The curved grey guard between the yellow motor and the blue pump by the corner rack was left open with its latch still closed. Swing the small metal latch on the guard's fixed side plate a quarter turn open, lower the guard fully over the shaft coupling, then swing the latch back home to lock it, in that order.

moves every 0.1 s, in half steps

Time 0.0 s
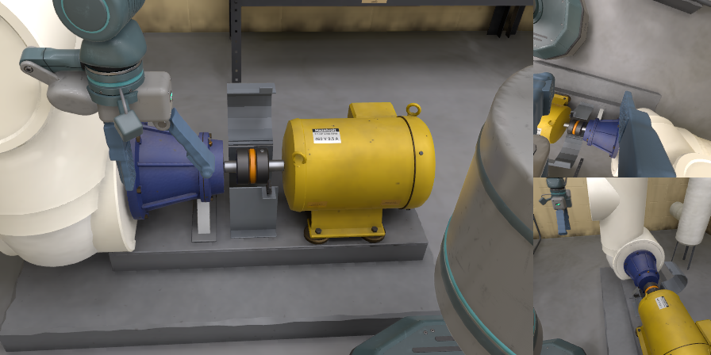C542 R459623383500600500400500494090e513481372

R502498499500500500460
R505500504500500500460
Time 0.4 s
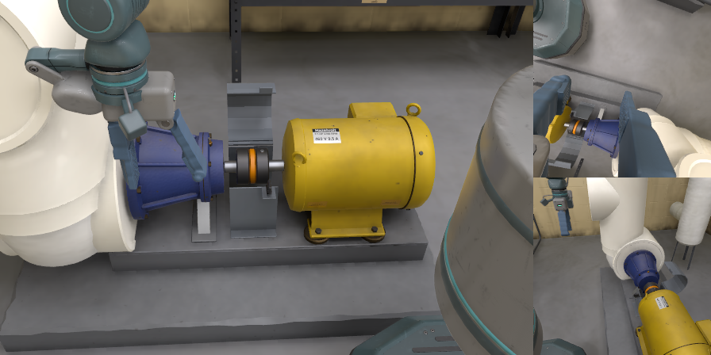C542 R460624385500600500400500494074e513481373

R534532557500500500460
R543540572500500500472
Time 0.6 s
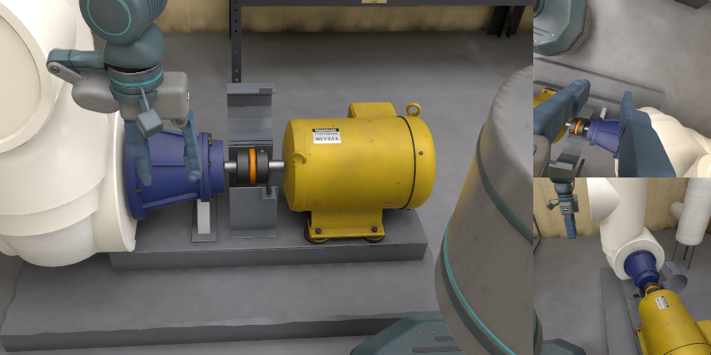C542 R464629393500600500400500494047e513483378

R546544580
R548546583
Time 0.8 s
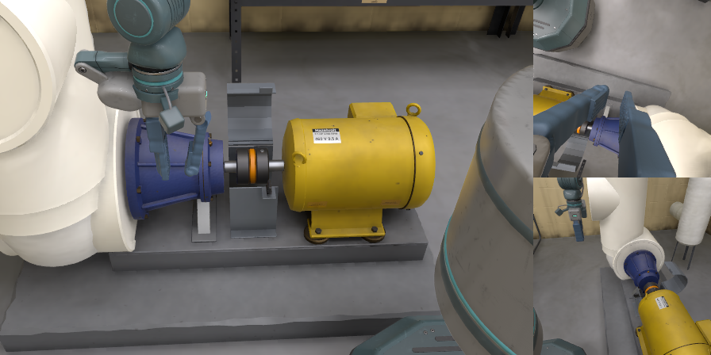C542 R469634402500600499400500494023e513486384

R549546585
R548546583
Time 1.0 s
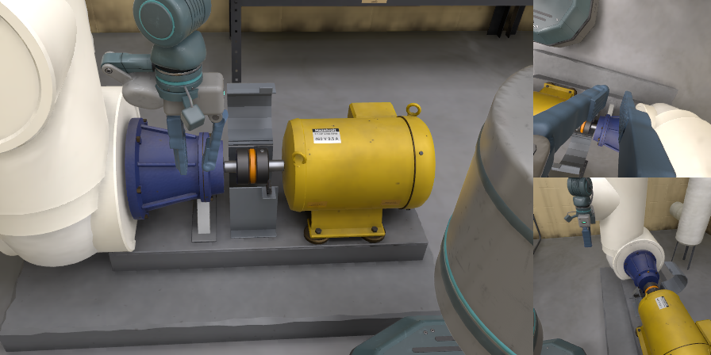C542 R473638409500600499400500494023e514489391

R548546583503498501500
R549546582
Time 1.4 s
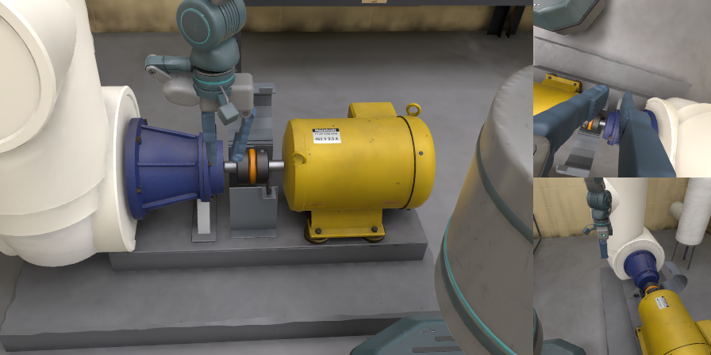C542 R484649429500600500400500493023e517498405

R548546583
R547548582
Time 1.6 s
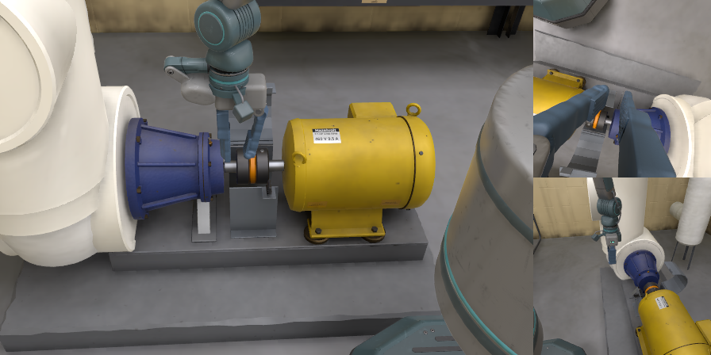C542 R489655438500600500400500493023e520503412

R548548583
R546552580
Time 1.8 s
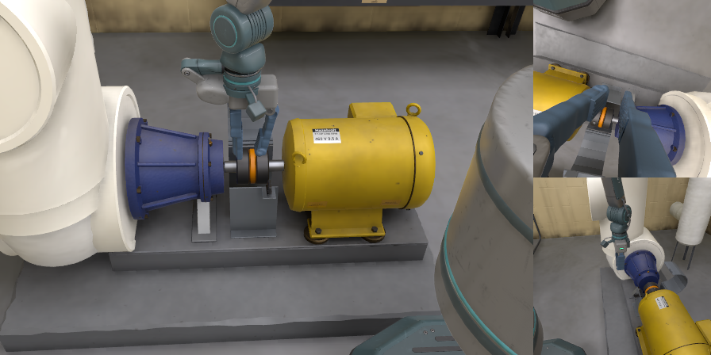C542 R494660447500600500400500493023e523508419

R541558573
R537566562
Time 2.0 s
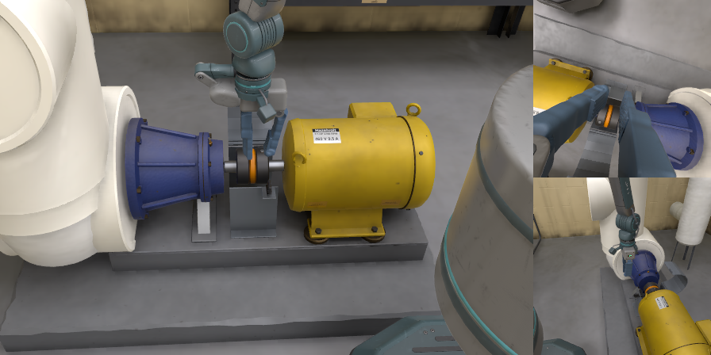C542 R498667455500600500400500493023e526515425

R532572553
R526576543
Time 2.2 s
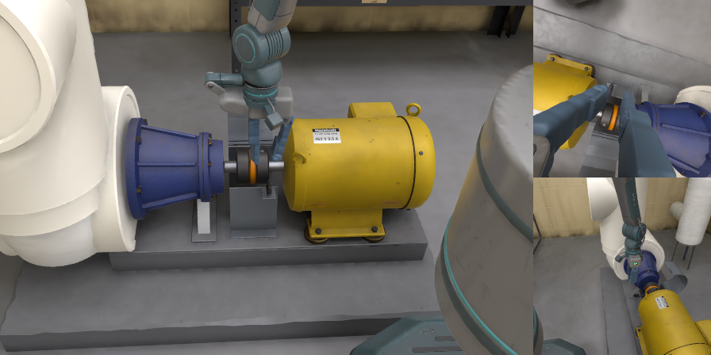C542 R501674459500600500400500493023e529524429

R521576534
R513564522
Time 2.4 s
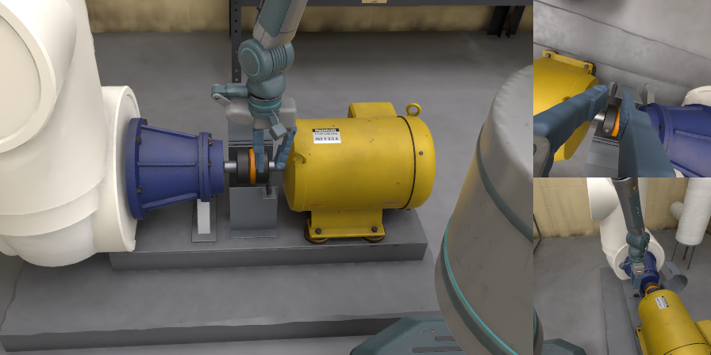C542 R503684464500600500400500493023e531533431

R507544512
R503522505
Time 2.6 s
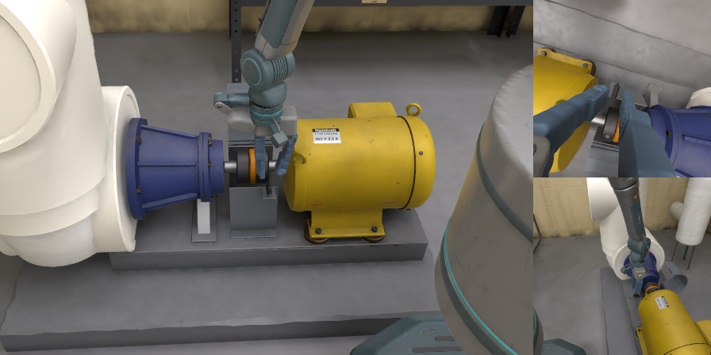C542 R504688465500600500400500493023e532539432

R501508502
R500500500
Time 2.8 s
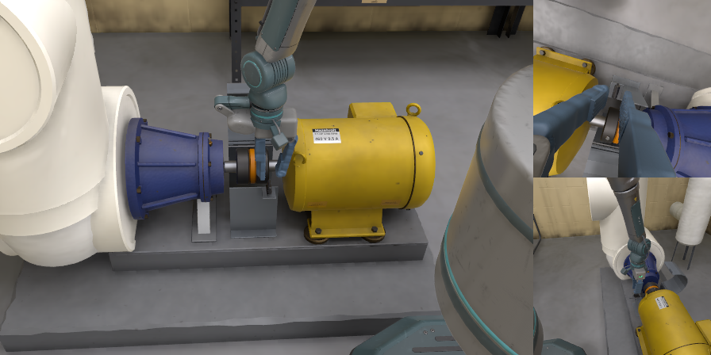C542 R504689465500600500400500493023e532540432

R502498499500498500500
hold
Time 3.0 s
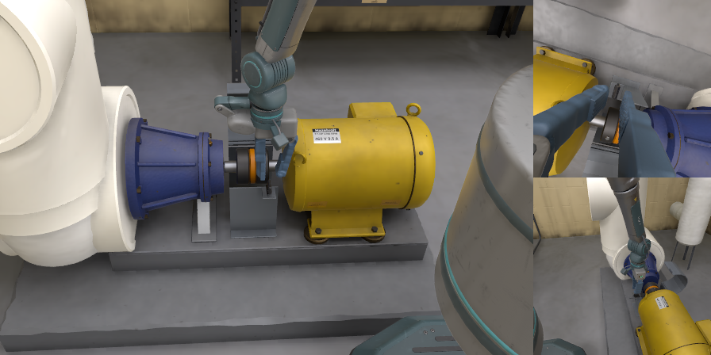C542 R504689465500600500400500492023e532540432

hold
hold
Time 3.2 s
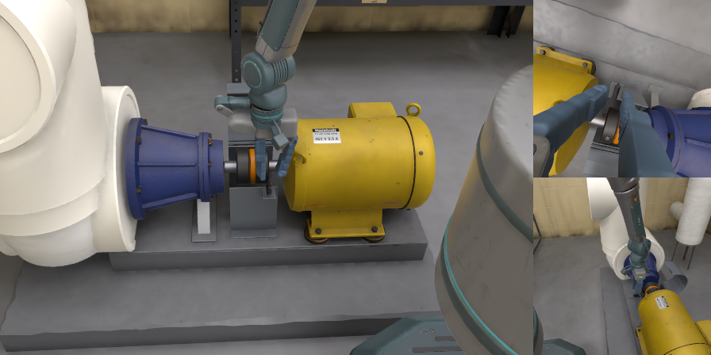C542 R504689465500600500400500492023e532540432

hold
hold
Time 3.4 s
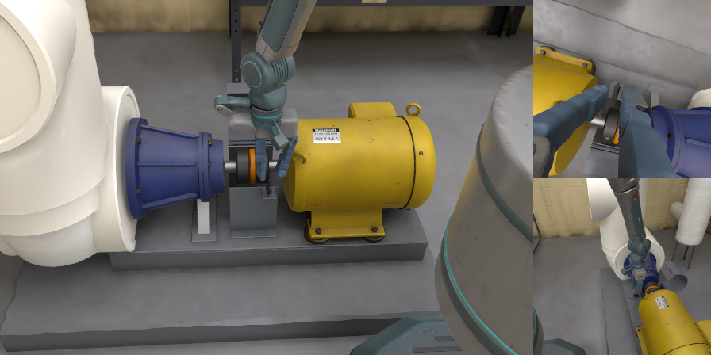C542 R504689465500600500400500492023e532540432

R501494497
hold
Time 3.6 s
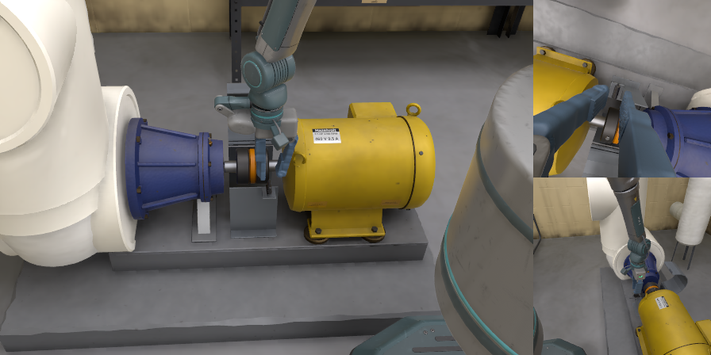C542 R504689465500600500400500492023e532540432

hold
hold
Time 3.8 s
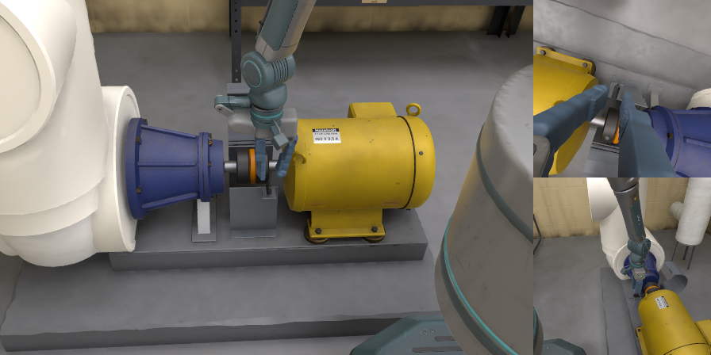C542 R504689465500600500400500492023e532540432

R503510498
R505524497
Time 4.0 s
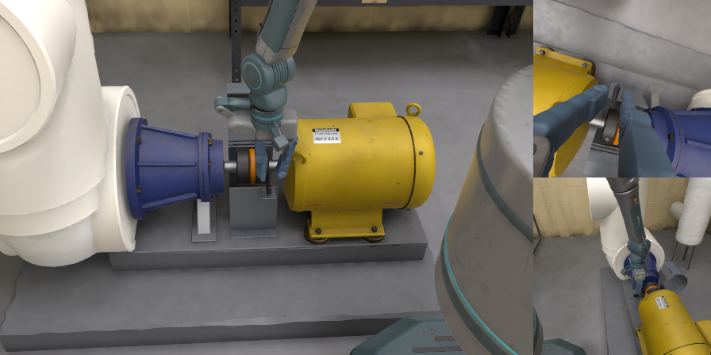C542 R504691465500600500400500492023e532541432

R508536498
R508538498501502502500
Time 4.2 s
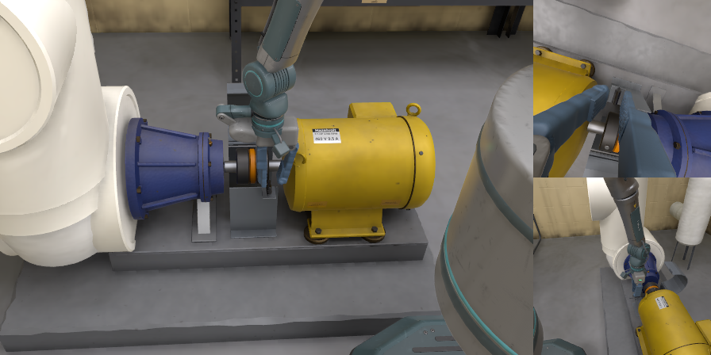C542 R505695465500600500400500492023e533545432

R510534497
R508524498
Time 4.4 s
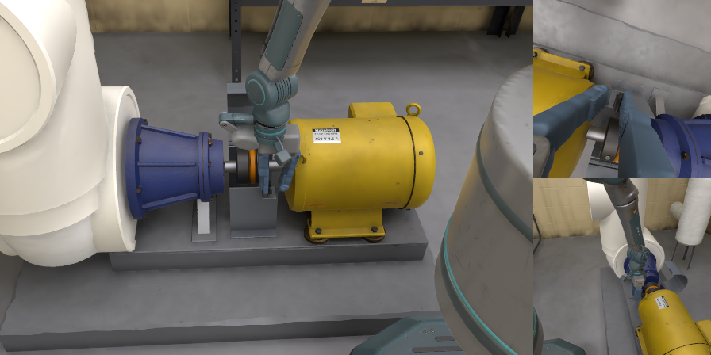C542 R506699465500600500400500493023e534549432

R504512500
hold
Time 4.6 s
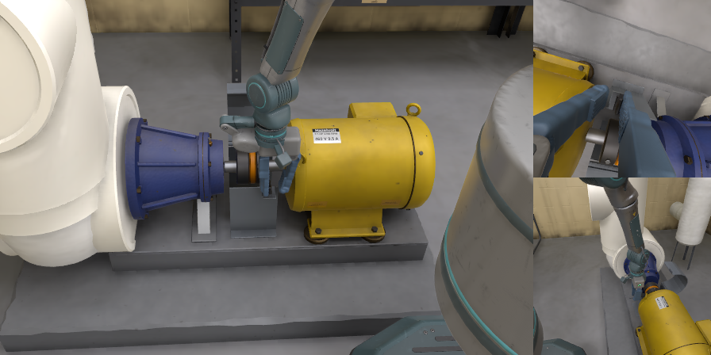C542 R506700465500600500400500493023e534550431

R503498501500500500478
hold
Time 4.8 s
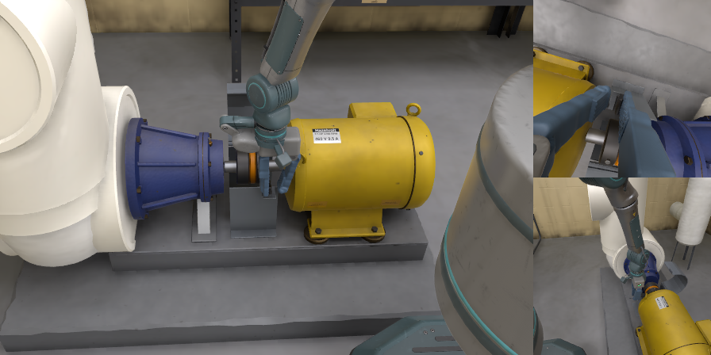C542 R506700465500600500400500493020e534550431

hold
hold
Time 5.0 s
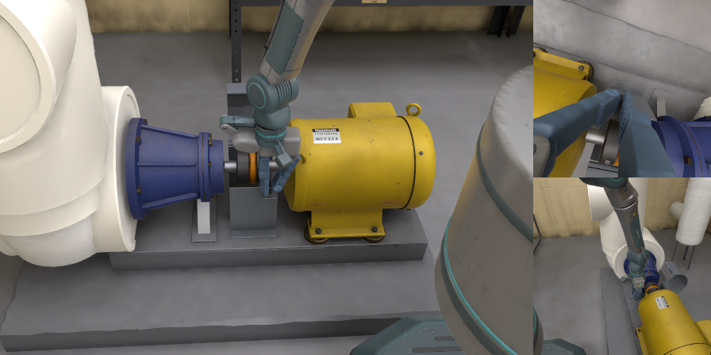C542 R506700465500600500400500492006e534551431

hold
hold
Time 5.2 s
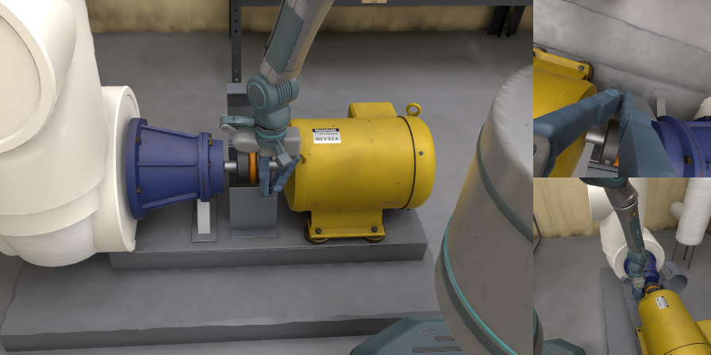C542 R506700465500600500400500492006e534550431

R502498499500484500500
R503498498500466500500
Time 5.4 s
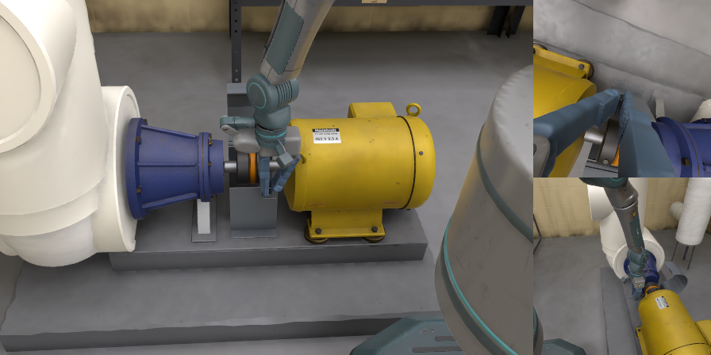C542 R506700464500600500401500486006e534550431

R504498500500442500500
R504498500500422500500
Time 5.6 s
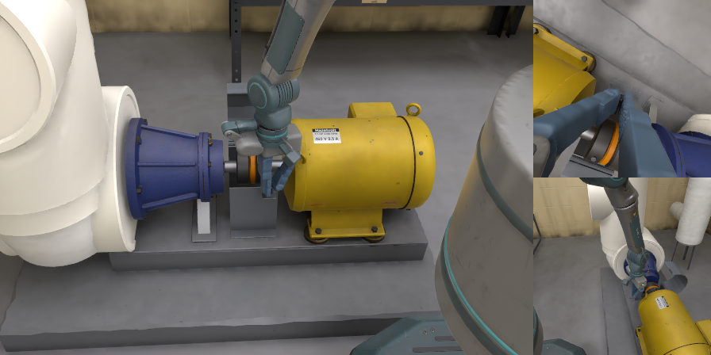C542 R507700464500600500407500463006e534550432

R504498500500414500500
R504498500500412500500
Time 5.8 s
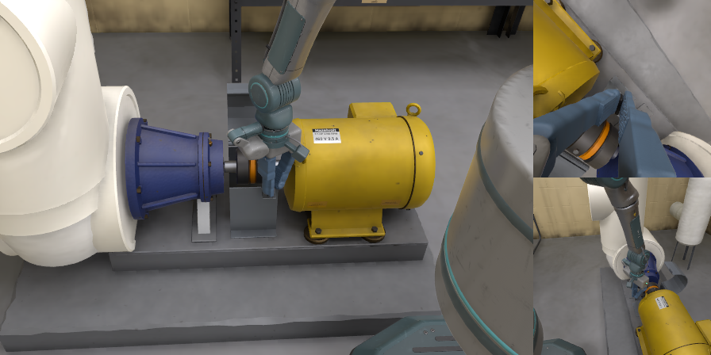C542 R507700464500600500424500435006e534550432

R504498500500410500500
R503498501500410500500
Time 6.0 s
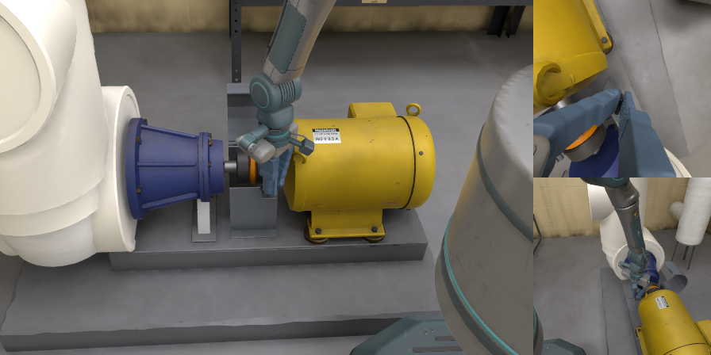C542 R508700465500600500442500419006e535550432

R503498501500412500500
R503498501500416500500
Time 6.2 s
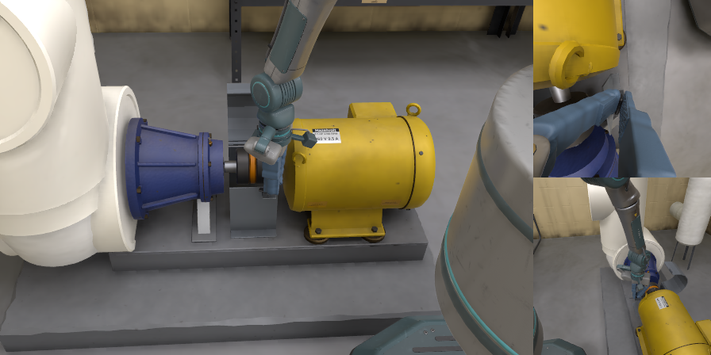C542 R508700465500600500478500402006e535550432

R500498500500432500500
R500498500500452500500
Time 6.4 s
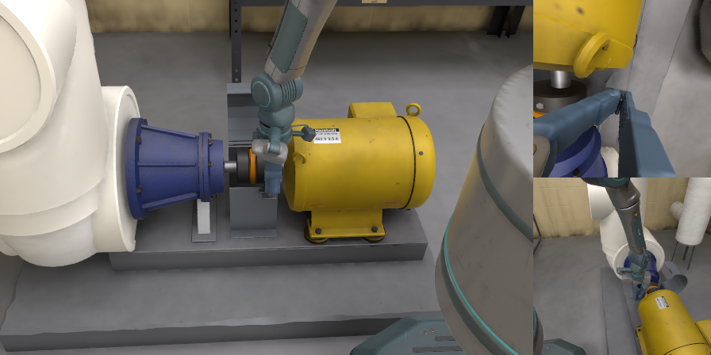C542 R508700465500600500500500400006e535550432

R499498498500474500500
hold
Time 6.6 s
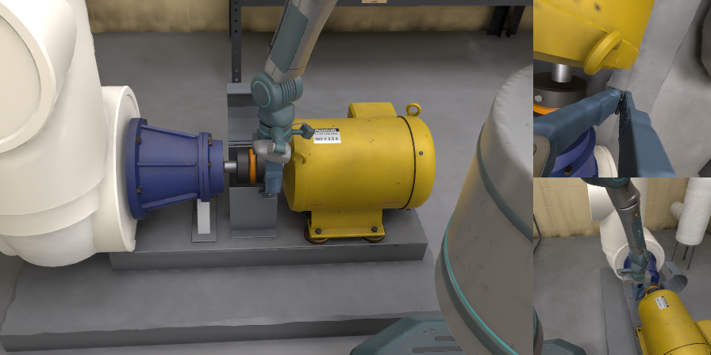C542 R509700466500600500507500400006e535550433

hold
R498498497500500500510
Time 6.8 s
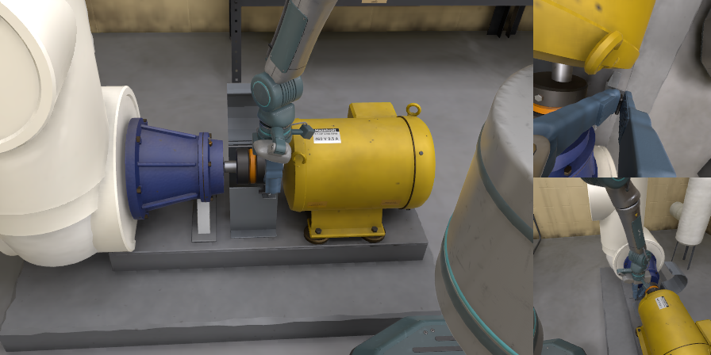C542 R509700466500600500508500400006e535550433

R498498497500500500508
hold
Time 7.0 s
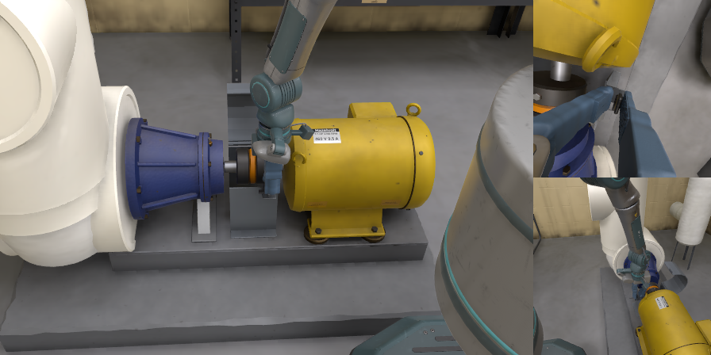C542 R508700465500600500508500400015e535550432

hold
R502494499
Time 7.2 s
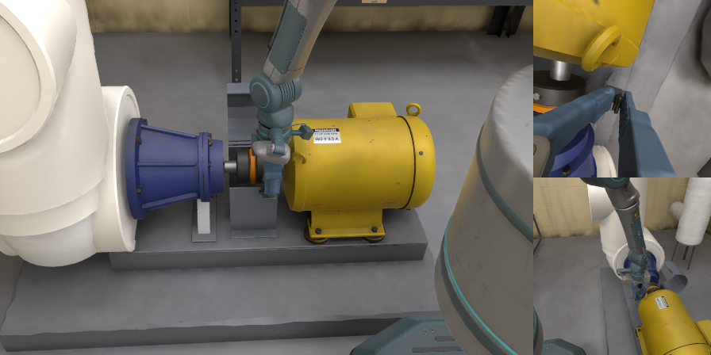C542 R508700465500600500508500400014e535551432

R502484496
R503470498
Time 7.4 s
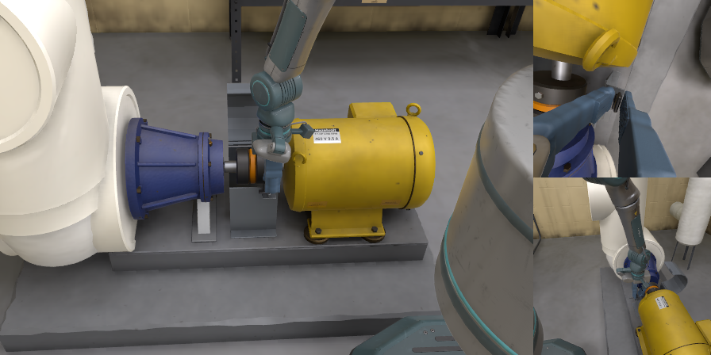C542 R508698465500600500508500400014e535549432

R501448506
R498430520504500500500
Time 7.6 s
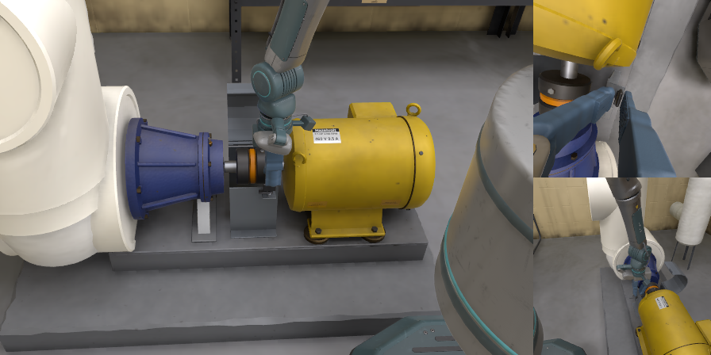C542 R508692466500600500508500400014e534544433

R492418542510500501500
R490414562513500502486
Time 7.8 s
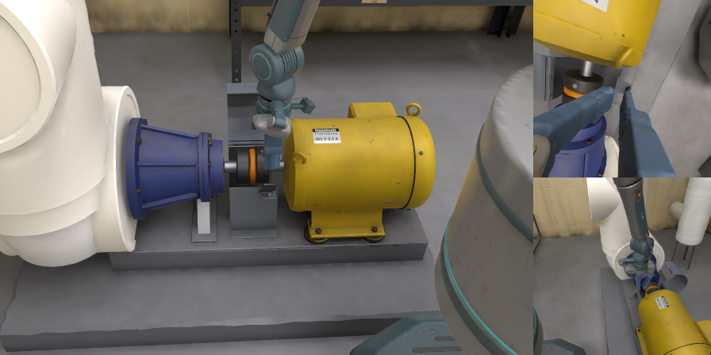C542 R507684471499600505508505400014e534536434

R489412572514500501500
R488412573516500500500
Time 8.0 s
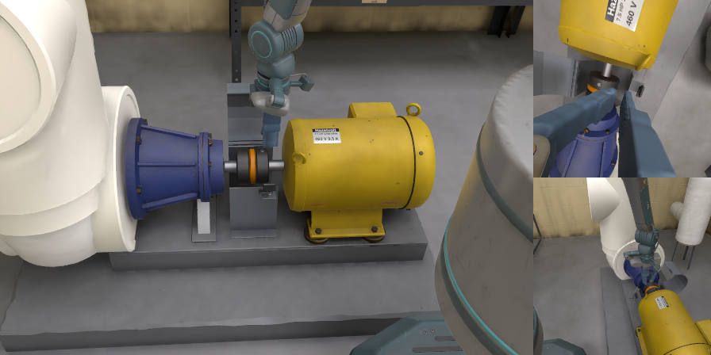C542 R506677477499600509507509401011e536529435

R487414575516500500500
R488418577517502501500
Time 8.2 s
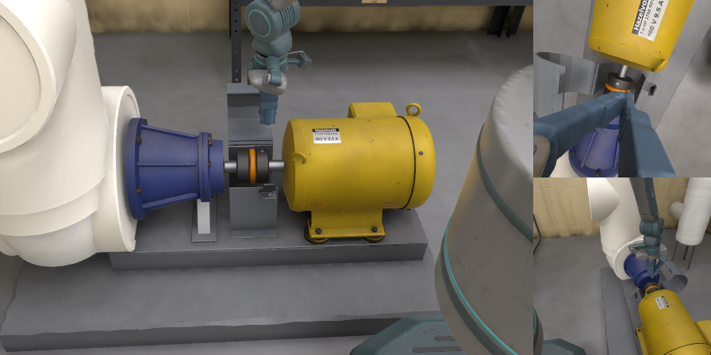C542 R504666487499599516507516402000e536523435

R489430583515500502500
R489442591514500501500
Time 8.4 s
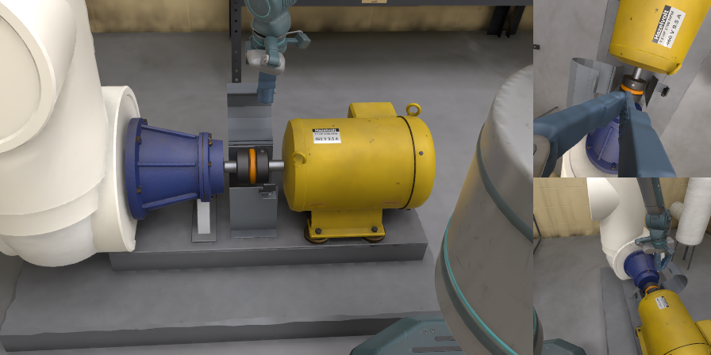C542 R503659497498598521507521403000e538520436

R493458597512500500500
R493470597512500500500
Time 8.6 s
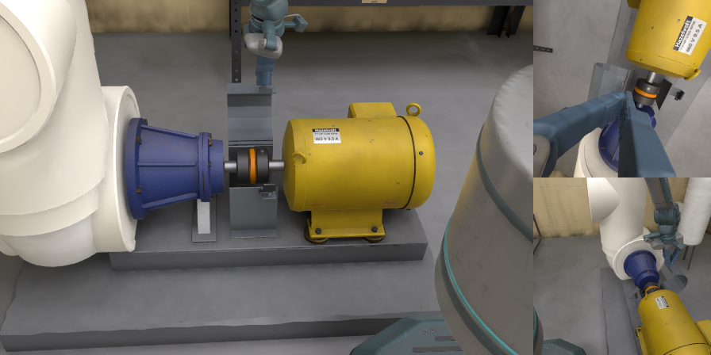C542 R502655508498597525507525403000e540521438

R496484591512500500500
R495496578510500501500
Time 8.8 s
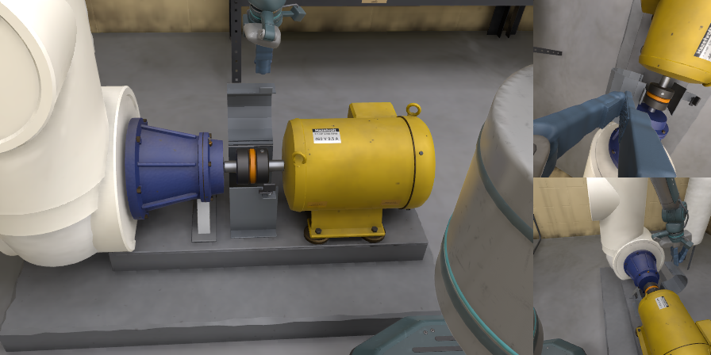C542 R501654517498596529507529404000e541526439

R497520553
R499540529
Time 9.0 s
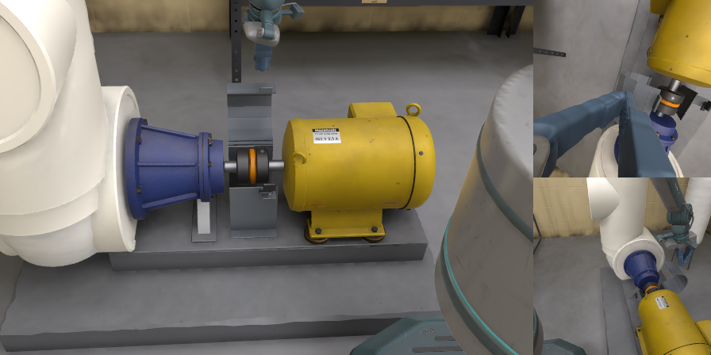C542 R501657522498596529507529405000e543534440

R499544510503500501500
R501534502
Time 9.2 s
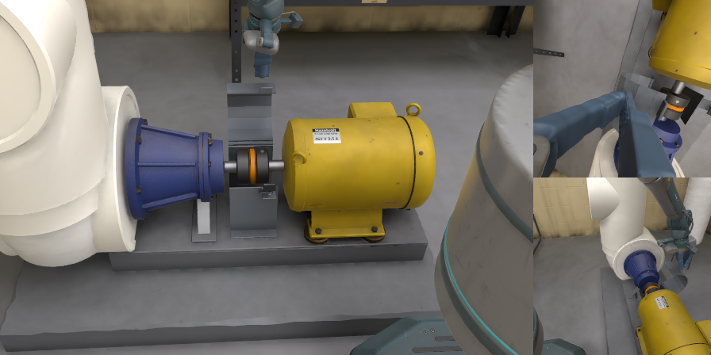C542 R501661523498596530507530405000e543541440

R500522496
R501514495
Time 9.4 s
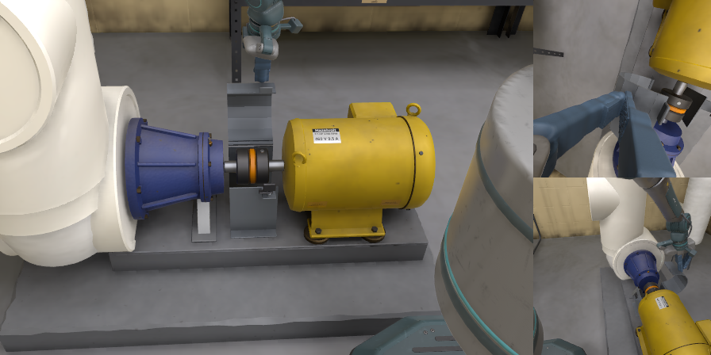C542 R501664523498595530507530405000e543544440

R501506495
hold
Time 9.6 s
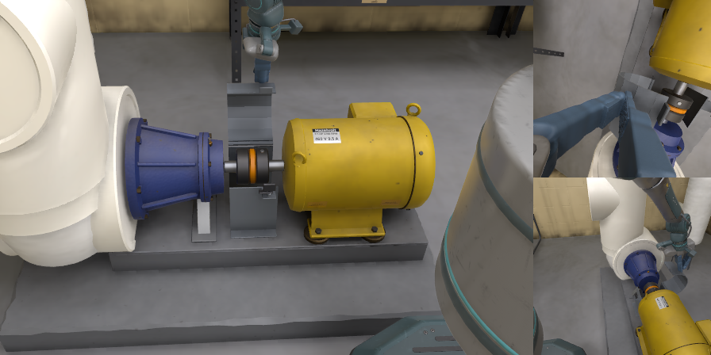C542 R501664523498595530507531405000e543545440

hold
R503502482
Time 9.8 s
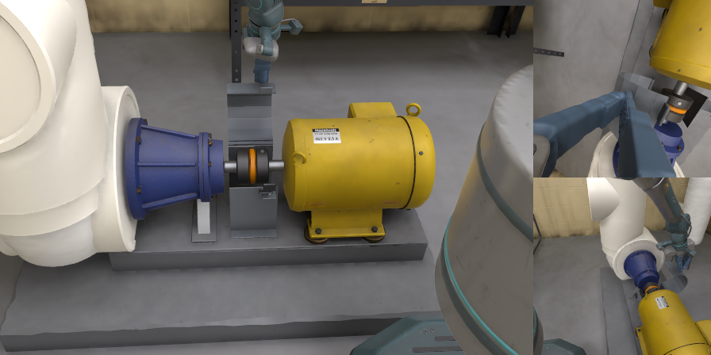C542 R501664523498595531507531405000e543545440

R504500467
R505500446
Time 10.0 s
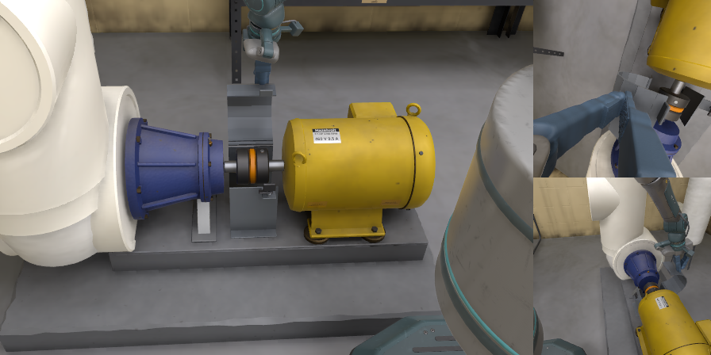C542 R501664521498595531507531405000e543541440

R506504429497500499500
R508512412
